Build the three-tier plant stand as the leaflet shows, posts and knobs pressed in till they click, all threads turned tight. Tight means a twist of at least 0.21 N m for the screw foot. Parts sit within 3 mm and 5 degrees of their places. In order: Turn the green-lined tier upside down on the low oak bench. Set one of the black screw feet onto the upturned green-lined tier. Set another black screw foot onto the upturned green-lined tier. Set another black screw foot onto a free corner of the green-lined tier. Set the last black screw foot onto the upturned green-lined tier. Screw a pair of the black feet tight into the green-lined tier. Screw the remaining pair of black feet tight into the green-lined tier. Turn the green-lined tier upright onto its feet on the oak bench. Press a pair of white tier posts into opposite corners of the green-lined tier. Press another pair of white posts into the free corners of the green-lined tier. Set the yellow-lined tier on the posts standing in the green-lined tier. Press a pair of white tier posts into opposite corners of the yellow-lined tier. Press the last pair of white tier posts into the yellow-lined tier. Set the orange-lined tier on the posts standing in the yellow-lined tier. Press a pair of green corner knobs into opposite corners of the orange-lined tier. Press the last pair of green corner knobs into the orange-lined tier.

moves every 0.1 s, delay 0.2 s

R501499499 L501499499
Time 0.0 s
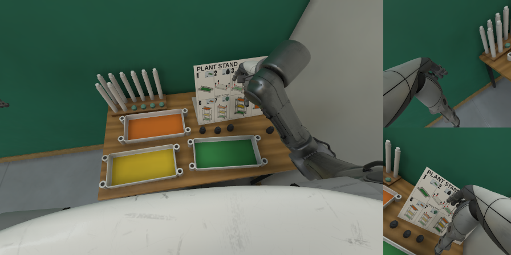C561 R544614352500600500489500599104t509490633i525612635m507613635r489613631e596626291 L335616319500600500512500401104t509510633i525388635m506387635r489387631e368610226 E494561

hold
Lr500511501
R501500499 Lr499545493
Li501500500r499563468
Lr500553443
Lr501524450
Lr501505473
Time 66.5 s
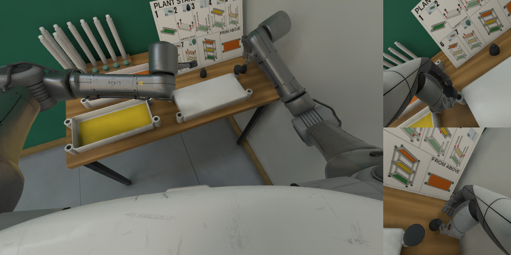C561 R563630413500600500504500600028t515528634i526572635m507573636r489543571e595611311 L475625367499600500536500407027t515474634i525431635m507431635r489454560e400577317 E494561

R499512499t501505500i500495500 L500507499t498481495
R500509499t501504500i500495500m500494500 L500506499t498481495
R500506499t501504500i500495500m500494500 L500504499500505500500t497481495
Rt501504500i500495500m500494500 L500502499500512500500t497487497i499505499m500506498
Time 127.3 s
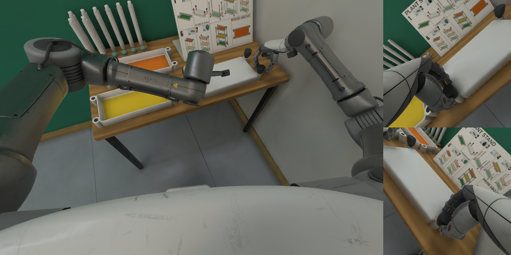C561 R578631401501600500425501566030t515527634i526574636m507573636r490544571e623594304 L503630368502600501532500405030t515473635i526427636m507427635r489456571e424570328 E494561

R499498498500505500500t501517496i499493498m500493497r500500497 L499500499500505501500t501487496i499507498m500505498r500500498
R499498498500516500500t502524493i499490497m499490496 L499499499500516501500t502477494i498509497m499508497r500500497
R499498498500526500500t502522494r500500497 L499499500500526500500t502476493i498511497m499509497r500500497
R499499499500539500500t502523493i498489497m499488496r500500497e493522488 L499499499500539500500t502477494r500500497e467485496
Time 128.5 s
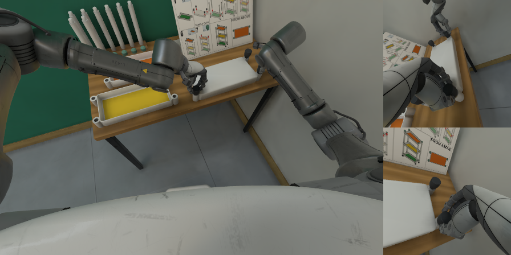C561 R579631400499600500547501588026t515529634i526571635m506571635r490545562e603613305 L504631368499600500415499448026t515470634i526428635m506429635r489455562e407542327 E494561

R499498499500508499500t500499500i500501500m500501500 L499499500500506500500t500500501i500499500m500499500
L499499499t500501500
Ri500501500m500501500 Li500499500m500499500
Rt500499500i500501500 Li500499500m500499500
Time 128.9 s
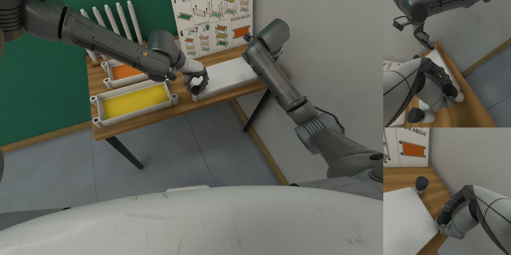C561 R578631400500600500565501576029t515527634i526572636m506572636r490545562e598613307 L503631368500600500406500467029t515472635i526427635m506428635r489455563e413532328 E494561

Rt500497500i500503500m500503500 Lt500502500i500497500m500497500
Rt499495500i500506500m500507500r500499503 Lt499505500i500495500m500494500r500501503
Rr500499506 Li500496500r500501505
Rt500498500i499503500m500503500r500499506 Lm501497500r500501506
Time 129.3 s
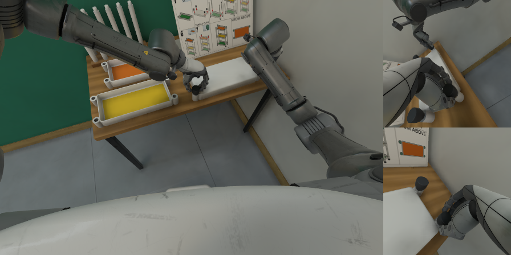C561 R578631400500600499566500576035t514524634i526576636m506576636r490544563e598613307 L503631368500600499406500467035t514474634i526423636m506424635r490456563e413532328 E494561

R500499500500499500500r500500505 Lt500501500r500500505
R500499500500492500500t500501500 L500499498500493500500
R500499500500483500500r500500502 L500499497500483500500r500500502
R499499499500466500500 L499501497500466500500
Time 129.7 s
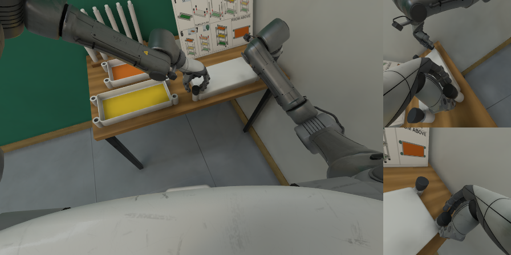C561 R578631400500600499562501578041t514522634i525579636m506579636r490544570e599613307 L504631368500600499407500464040t514477634i526421636m507421635r490456570e412534327 E494561

R499499499500451500500 L499500500501451500500
R500498499500443501500 L499499500501443499500e502555496
R501498499500442501500 L500498500501441499500
R500498499500442502500 L500499500501441500500e535529507
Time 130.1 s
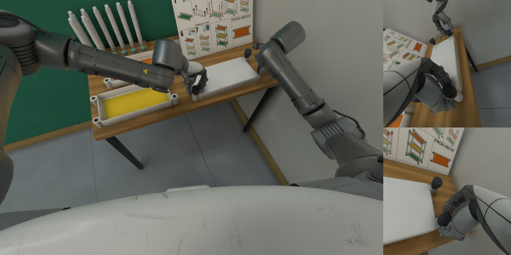C561 R578631401501600498507501600040t514523634i525579636m506579636r490543571e613608300 L504631368500600499444499417040t514478634i526421636m507421635r490457571e405557325 E494561

R500498499500443502500t500502500i500498500m500498500 L500500499501443500500t500498500i499502500m500501500
R500497499501453502500t501505500i500494500m500494500 L500500498501453501500t501495500i499506500m500505500e541518507
R499496500501464502500 L500500498500465501500m500508500
R499497499500476502500t501504500i500494500m500494500 L500499499500477501500t501496500i500506500m500504500
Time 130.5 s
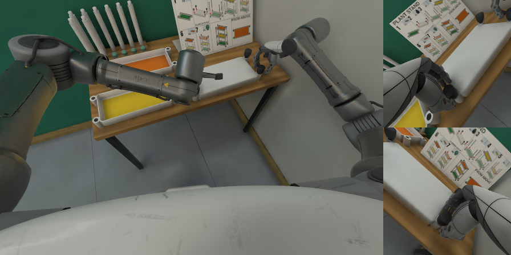C561 R578631400502600499436502577036t514525634i525577636m506577636r490543571e623595301 L503631368502600500517500402036t514476634i525423636m507423635r490457571e418568327 E494561

R499498499500486501500t500499500i500494500m500495500 L499499499500486501500t500499500i500506500m500504500
R499498499500497500500t500507498i500496499m500496498r500500499 L499499499500496501500t500497499i500502499m500501499
R499499499500505500500t501517496i499493498m500494497r500500497 L499500499500505501500t501488497i499505498m500505498r500500498
R500499498500516500500t502525493i499491497m500492496 L499500499500516501500t502478494i499508497m499508497r500500497
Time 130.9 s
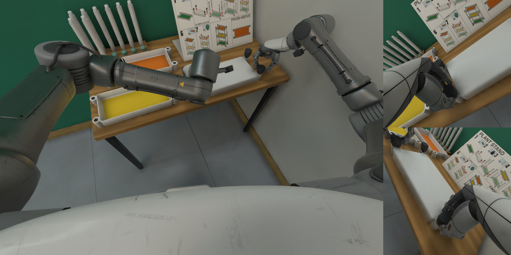C561 R578631401501600500420501560029t514526634i526572636m506571636r490543571e623592304 L503630368502600501539500408030t514474634i526428636m507428635r490457571e424570328 E494561

R499499498500526500500t502522494r500500497 L499499499500526500500t502477494i499510497m499509497r500500497e479487499
R499499499500539499500t502523493i498488496m500490496r500500497 L500499499500539500500t501481495i499509498m500508498r500500497
R498499499500550499500t502522493r500500497e485529491 L499499500500550500500t501485496m500507498r500500497e461479493
R498499499501556500500t502522493r500500497 L499499499500556500500t501482495m500508497r500500497
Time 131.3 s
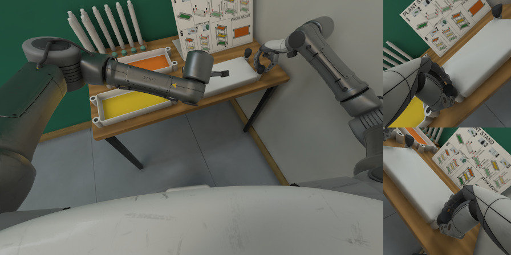C561 R578631400501600499446501584026t515529634i526572635m507571635r490543567e624596300 L503631368501600500506500400026t515471634i526428635m506429634r490457568e417566327 E494561

R498499499501557500500t502523493r500501497 L499499499500558499500t501480494i499511497m500509497r500500497e467472493
R499499500501557499500t502522494r500501497 L500500498499558499500t501480494r500499497
R498499500501556499500t502522494 L499500499499556499500t501480494r500499497e501445505
R498498500500545498500t502522493r499501498 L499499499499544499500t501480494
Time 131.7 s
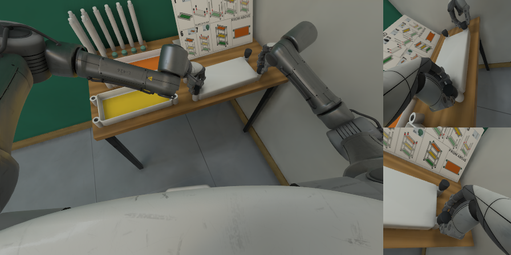C561 R579631400499600499521501598026t515529634i526572635m507571635r490544563e612608301 L504631368499600500432499426026t515471634i526428635m507429635r490456564e405554325 E494561

R499498499500532498500t501517496i499491498m500493498 L499499500500531499500t501485496i498508498m500507498
R499498499500518499500t500506499i500497499m500497499r500500501 L499499500500517499500t500495499i499503499m500502499r500500501
R499498499500508499500t500499500i500501500m500501500 Lt500501500i500499500m500499500
L499499499
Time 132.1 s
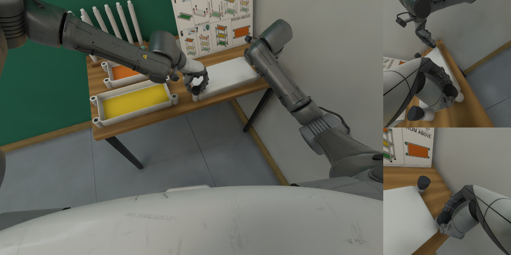C561 R578631400499600500564501577027t515529634i526572635m507571635r489545561e600612307 L503631368500600500406500466027t515471634i526428635m507429635r490456562e412534327 E494561

Ri499501500m500501500 L499499499500500500500i500499500m500499500
Rt500500499i500501500 Lt500501500
Rt500498500i500503500m500503500 L500499498t500503500i500497500m500497500
Rt499495500i500505500m500506500r500499502 Lt499504500i500496500m500496500
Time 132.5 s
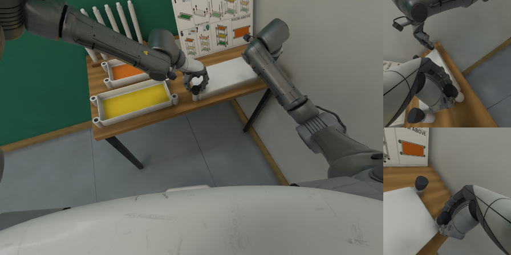C561 R578631400500600499566500576030t515527634i526574635m507572635r489545563e599612307 L503631369500600500406500467030t515473634i526426635m507427635r490456563e412533328 E494561

Rm500506500r500499505 Li500496500m500496500r500501501
Rt500498500r500499506 Lm500497500r500501504
R500499499500499500500m500501500r500500505 L499500498500499500500r500501506
R499499500500492500500r500500504 L500500498500493500500r500500506
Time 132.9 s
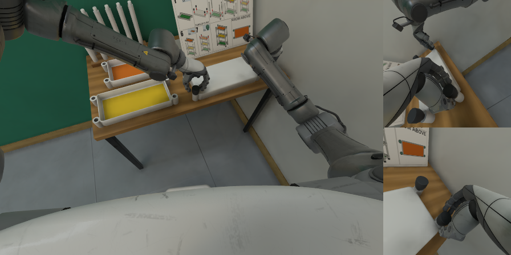C561 R578631400500600499565500576040t514522634i526579635m507579635r490544567e599612307 L503631368500600500406500467038t514477634i526422635m507423635r490456564e412533328 E494561

R499499501500483500500 L500500497500483500500
R499499500500466500500 L499500497500466500500r500500502
R500499499500451501500 L498500499500451500500e485561492
R501498499500443501500e546477481 L499499501501443500500r500500501
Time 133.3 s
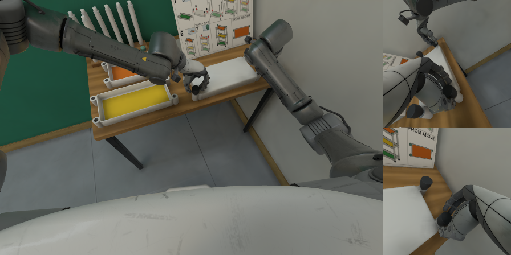C561 R578631401501600499545501589040t514523634i526579635m507579635r490543571e605611304 L504631367500600499416499445039t514477634i526422635m507422635r490457570e406546326 E494561

R501498499501442501500 L501498501501441500500
R501498499501442502500 L501499500501441500500e536530507
R500498499500444502500t500501500i500498500m500498500 L500499499501444501500t500499500i499502500m500501500
R500497499501453502500t501505500i500495500m500495500 L500499498501453501500t501496500i499505500m500504500
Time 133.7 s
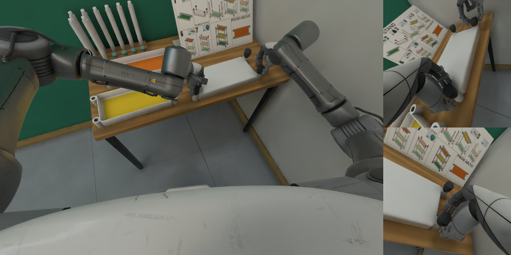C561 R578631401502600499466501594040t514523634i526579635m507579635r490544571e621600299 L503631368501600499482499402039t514477634i526422635m507422635r490457571e411564326 E494561

R500496499501464502500t501508500i500495500 L499499498501464501500t501492500i500505500m500508500
R499497499500476501500t501504500i500495500m500495500 L499500498500477501500t501496500i500505500m500504500e524507503
R499497499500486501500t500500501i500495500m500495500 L499500499500486502500t500502500i500505500m500504500
R499498499500496501500t500498500i500499500m500498500 L500499499500496501500t500497499i500502499m500501499
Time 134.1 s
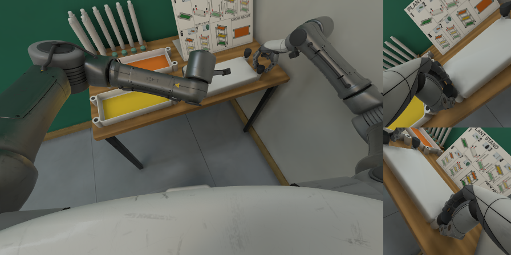C561 R578631401501600500423500564030t515528634i526574636m507574635r490544571e625591304 L503631368502600500535499406029t515472634i526426636m507427635r490457571e423570328 E494561

R500499498500505500500t501509498i499497499m500498499r500500499 L500499499500505501500t501488497i499505498m500505498r500500498
R500499498500516500500t502519495i499494498m500495497r500500497 L499499499500516500500t502482496i499505498m500506498r500500497
R500499498500526500500t502525493i499490497m499491496 L499499500500526500500t501484496r500500497
R499499499500539500500t502522493r500500497e494521488 L499499499500539500500t501485496i499507498m500507498r500500497e467484496
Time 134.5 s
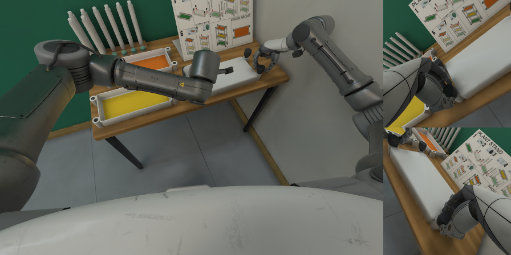C561 R578631400500600500426500568028t515529634i526573635m507572635r490544570e625591303 L503631368500600500530500405027t515471633i526428635m507428634r490456569e423569328 E494561

R499499499500550499500t502522494i498488497m499489497r500500497 L499499499500550500500t501484496i499508498r500500497
R498499499500556499500t502522494r500500497 L499499499500556499500t501482495i499510498m499509497r500500497e459476492
R498499500501557499500t502521494r500500497 L499499499500557499500t501480494r500500497
R498499500501558499500t502522493m500491496r500501497 L499500499499558499500t501480494r500499497e481463498
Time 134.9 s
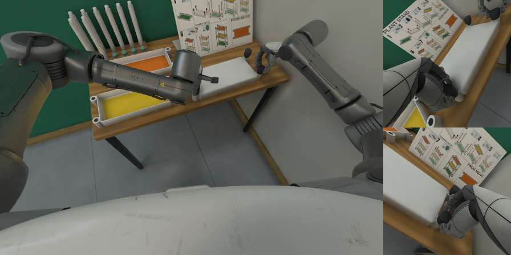C561 R579631400500600499481501598026t515530634i526572635m506571635r490544566e621601299 L503631368499600500467499406027t515471633i526428635m507428635r490456566e409562326 E494561

R499499500500556499500t502522493r500501497 L499500499499556499500t501479494i498511497m500510496r500499497e499447504
R499499499500545499500t502522493r500501497 L499499499499544498500t501480494i498512497
R499499499500532499500t501517495i499491498m500493498 L499499500500530498500t501485496i499509498m500508498
R499498499500517499500t500506499i500497500m500498500r500500501 L499499500500516499500t500495499i500503500m500503500r500500501
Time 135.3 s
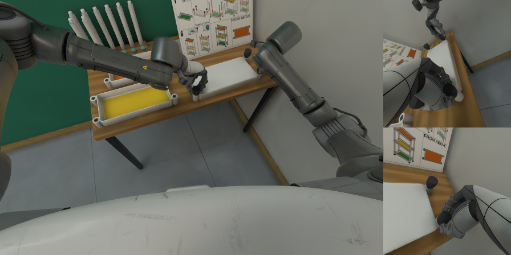C561 R579631400499600500553501585026t515530634i526572635m506571635r490545562e605610305 L504631368500600500412499453026t515470633i525428635m506429634r490455562e407543326 E494561

R500498499500507499500t500499500i500501500m500501500 L499499500500507500500t500501500i500499500m500499500
L499499499
Ri499501500 Li500499500m500499500
R499499500t500500499i500501500m500501500 Lt500501500i500499500m500499500
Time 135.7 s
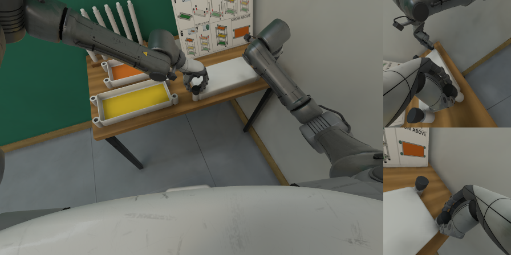C561 R579631400500600500565500576029t515527634i526573636m506572635r489545563e601611307 L503631368500600500406500467029t515472634i526426636m506427635r490455563e412534328 E494561

Rt500498500i500503500m500503500 Lt500503500i500497500m500497500
Rt499495500i500505500m500506500r500499503 Lt499504500i500496500m500496500
Rt499495500r500499505 Lt500502500i500497500
Rt500497500r500499506 Lt500502500m500498500r500501504
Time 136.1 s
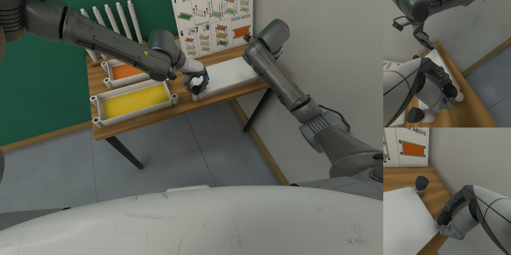C561 R579631401500600500565500576035t514525634i526576636m506576635r490544564e601611307 L503631368500600500406500467035t515474634i526423636m506424635r490455563e412534328 E494561

R499498499500499500500m501501500r500500505 L499499498500499500500m500499500r500501506
R499498499500493500500t500501500 L500499498500493500500r500501506
R499498500500483500500 L501500497500483500500t500501501r500500504
R500499500500466500500 L500500498500466500500e477557492
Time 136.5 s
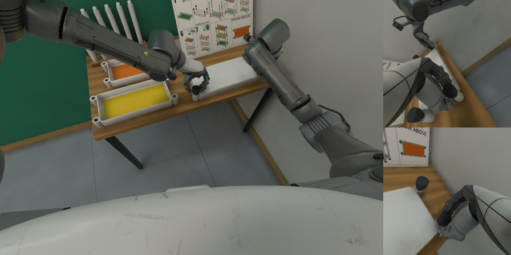C561 R578631401500600500562500578040t514522634i526579636m507579635r490544570e602611307 L503631368500600499407500464038t514476634i526422636m506422635r490457568e410536327 E494561

R500499499500451500500 L499499499500451500500r500500502e488559493
R501499498500443501500r500500501 L499498500501443500500
R501498498500442501500 L501498500501441500500e521540502
R501498499500442502500 L500500500501442500500
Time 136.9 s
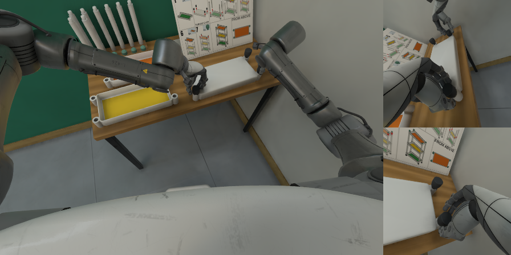C561 R578631401501600499506501600040t514523634i526579636m507579635r490544571e616605300 L504631368500600499444499417039t514477634i526422636m506422635r490457571e405557325 E494561

R500498500500443502500t500502500i500497500m500499500 L500500499501444500500t500497500i500503500m500501500e543524508
R500497500501453502500t501505500i500494499m500495500 L500500498501453501500t501494500i500506500m500505500
R499496499501465502500i500494499m500492500 L500499498501464502500t501494500
R499497499500477501500t501504500i500494500m500495500 L500499498500477502500t500498500i500506500m500505500
